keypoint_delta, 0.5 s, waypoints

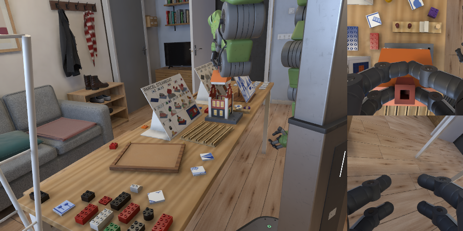R 561 642 1261, -27 42 87, 69 -55 48, 29, tips 18 -23 147, 18 22 147, -18 22 147, -18 -22 147. L 266 197 1361, 14 96 23, 87 -1 -49, 0, tips 18 8 141, 18 -3 139, -18 -17 145, -18 17 145. Base. Camera 1278, -2 34 94, 100 7 0

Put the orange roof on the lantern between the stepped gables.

R500500500497502498503497502t500500500i500500500m500500500r500500500 L500505500517500491482501510t500511504i500486507m500502500r500498500 B500500500
